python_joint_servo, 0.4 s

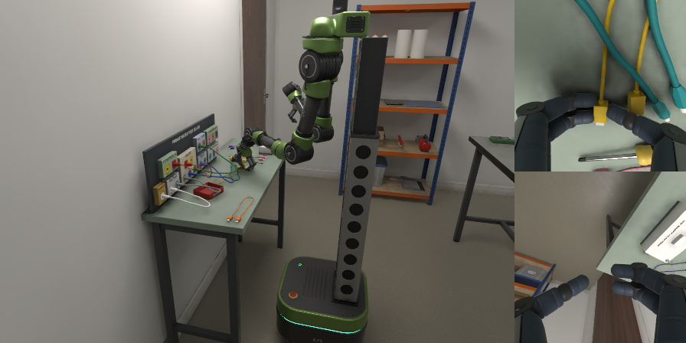R joints 43 -5 136 -53 -115 -100, 251 -519 1052, 9 -28 -95, 85 52 -7, 26, tips 0 -22 130, 12 21 131, -12 21 131. L joints -39 9 88 -7 -57 -159, 475 -108 860, -4 -10 -99, 92 -38 0, 10, tips 0 15 127, 12 -13 130, -12 -13 130. Torso joints 702. Base. Camera -20 1548 1544, 23 -90 -37, -97 -25 0
right.servo_j([0.756, -0.095, 2.372, -0.931, -2.006, -1.737])
right.gripper.move(0.026)
right.move_thumb(0.000, -0.022, 0.130)
right.move_index(0.012, 0.021, 0.131)
right.move_middle(-0.012, 0.021, 0.131)
left.servo_j([-0.687, 0.149, 1.539, -0.127, -0.991, -2.772])
left.gripper.move(0.010)
left.move_thumb(0.000, 0.015, 0.127)
left.move_index(0.012, -0.013, 0.130)
left.move_middle(-0.012, -0.013, 0.130)
torso.move(0.702)
base.move(0.000, 0.000, 0.000)

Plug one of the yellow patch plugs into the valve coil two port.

right.move_thumb(0.000, -0.022, 0.129)
right.move_middle(-0.012, 0.022, 0.131)
left.servo_j([-0.687, 0.147, 1.549, -0.124, -1.001, -2.774])
left.gripper.move(0.000)
left.move_thumb(0.000, 0.006, 0.123)
left.move_index(0.012, -0.005, 0.126)
left.move_middle(-0.012, -0.005, 0.126)
